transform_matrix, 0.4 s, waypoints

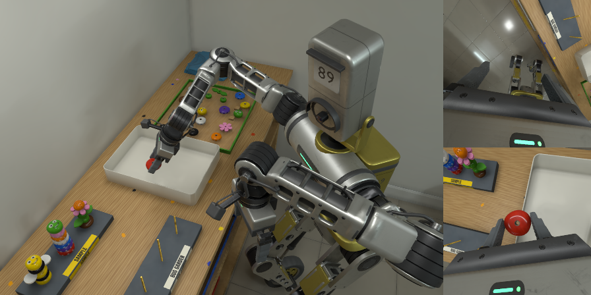R 492 -306 176, 48 -14 -87, -27 -96 0, 54. L 358 186 400, 0 0 -100, 0 -100 0, 110. Base. Camera 563 589 1069, -24 -69 -69, -95 33 1
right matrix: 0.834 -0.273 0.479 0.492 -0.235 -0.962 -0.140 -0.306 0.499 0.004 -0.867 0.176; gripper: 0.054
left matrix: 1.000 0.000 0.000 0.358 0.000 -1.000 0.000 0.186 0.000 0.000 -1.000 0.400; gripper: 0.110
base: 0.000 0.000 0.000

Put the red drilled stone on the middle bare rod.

right matrix: 0.855 -0.161 0.492 0.497 -0.137 -0.987 -0.083 -0.158 0.499 0.004 -0.866 0.206; gripper: 0.046
